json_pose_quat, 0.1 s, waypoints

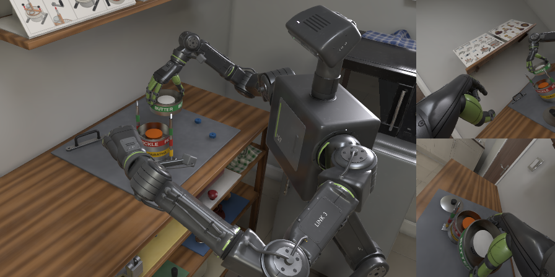R 355 -472 203, 1 2 -100, 93 37 2, 96, tips 15 -18 119, 22 112 122, 4 111 124, -13 108 121, -28 102 103. L 541 10 343, 18 -68 -71, -19 68 -71, 23, tips 15 -20 125, 15 -74 125, 6 -43 74, -9 -40 66, -21 -39 60. Base. Camera 571 844 933, -23 -80 -56, -97 25 5
{"right": {"position": [0.355, -0.472, 0.203], "rotation": [0.001, -0.561, -0.828, -0.010], "gripper": 0.096, "thumb": [0.015, -0.018, 0.119], "index": [0.022, 0.112, 0.122], "middle": [0.004, 0.111, 0.124], "ring": [-0.013, 0.108, 0.121], "little": [-0.028, 0.102, 0.103]}, "left": {"position": [0.541, 0.010, 0.343], "rotation": [0.049, -0.122, 0.916, -0.380], "gripper": 0.023, "thumb": [0.015, -0.020, 0.125], "index": [0.015, -0.074, 0.125], "middle": [0.006, -0.043, 0.074], "ring": [-0.009, -0.040, 0.066], "little": [-0.021, -0.039, 0.060]}, "base": [0.000, 0.000, 0.000]}

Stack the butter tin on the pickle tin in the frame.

{"right": {"position": [0.366, -0.445, 0.213], "rotation": [0.006, -0.556, -0.831, -0.013], "thumb": [0.013, -0.009, 0.121], "index": [0.020, 0.100, 0.125], "middle": [0.005, 0.103, 0.125], "ring": [-0.012, 0.104, 0.122], "little": [-0.028, 0.103, 0.103]}, "left": {"position": [0.541, 0.011, 0.343], "rotation": [0.049, -0.127, 0.916, -0.376], "middle": [0.006, -0.044, 0.073], "little": [-0.021, -0.039, 0.059]}, "base": [0.000, 0.001, 0.000]}
